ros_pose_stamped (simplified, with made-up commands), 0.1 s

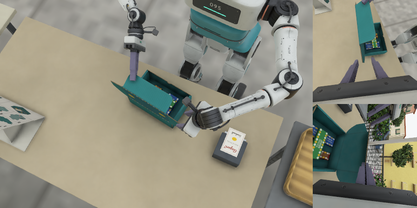R 516 -175 1046, 83 41 -38, 43 -3 90, 2. L 568 99 1033, -5 -42 -91, -100 5 3, 50. Base. Camera 908 286 2275, -26 -24 -94, -52 85 -7
right_pose: {position: {x: 0.5156, y: -0.1754, z: 1.0457}, orientation: {x: 0.514, y: 0.652, z: 0.503, w: 0.241}}
right_gripper: {position: 0.0018}
left_pose: {position: {x: 0.5683, y: 0.0988, z: 1.0333}, orientation: {x: 0.676, y: -0.704, z: 0.138, w: 0.168}}
left_gripper: {position: 0.0504}
base: {forward: 0.0000, left: 0.0000, turn_left: 0.000}

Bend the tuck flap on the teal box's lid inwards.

right_pose: {position: {x: 0.5139, y: -0.1746, z: 1.0333}, orientation: {x: 0.472, y: 0.638, z: 0.535, w: 0.288}}
right_gripper: {position: 0.0000}
left_pose: {position: {x: 0.5689, y: 0.0989, z: 1.0326}, orientation: {x: 0.676, y: -0.704, z: 0.138, w: 0.168}}
base: {forward: 0.0002, left: 0.0000, turn_left: 0.000}
